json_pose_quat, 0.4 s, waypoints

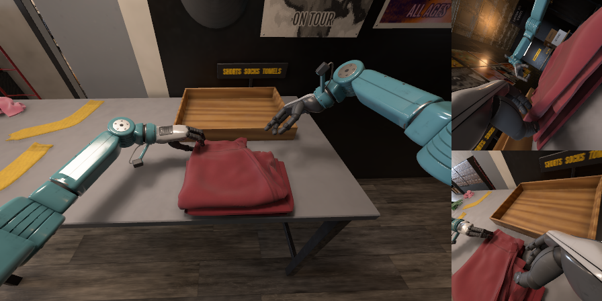R 628 -159 957, -56 63 -53, 81 30 -50, 43, tips 15 25 124, 21 99 126, 4 68 125. L 645 101 877, 32 -53 -78, -4 82 -57, 28, tips 15 -25 124, 21 -68 125, 4 -68 125. Base. Head 0 43. Camera 189 0 1278, 73 0 -68, 0 -100 0
{"right": {"position": [0.628, -0.159, 0.957], "rotation": [0.480, -0.588, -0.648, -0.053], "gripper": 0.043, "thumb": [0.015, 0.025, 0.124], "index": [0.021, 0.099, 0.126], "middle": [0.004, 0.068, 0.125]}, "left": {"position": [0.645, 0.101, 0.877], "rotation": [0.151, -0.067, 0.941, -0.294], "gripper": 0.028, "thumb": [0.015, -0.025, 0.124], "index": [0.021, -0.068, 0.125], "middle": [0.004, -0.068, 0.125]}, "base": [0.000, 0.000, 0.000], "head": [0.000, 0.749]}

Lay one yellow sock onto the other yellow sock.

{"right": {"position": [0.624, -0.161, 0.961], "rotation": [0.459, -0.579, -0.672, -0.047], "gripper": 0.045, "index": [0.021, 0.102, 0.126], "middle": [0.003, 0.068, 0.125]}, "left": {"position": [0.643, 0.105, 0.879], "rotation": [0.150, -0.064, 0.943, -0.291], "gripper": 0.027, "thumb": [0.015, -0.026, 0.124], "index": [0.021, -0.067, 0.125]}, "base": [0.000, 0.001, 0.000], "head": [-0.003, 0.749]}
